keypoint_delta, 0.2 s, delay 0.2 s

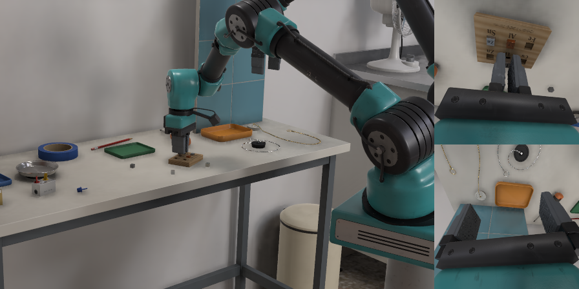R 165 380 2214, 0 100 0, -53 0 -85, 94. L -84 585 1995, 0 100 0, -41 0 -91, 9. Camera 622, 1 27 96, 100 -4 0

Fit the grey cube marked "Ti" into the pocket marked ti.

L500503500503499508495499492
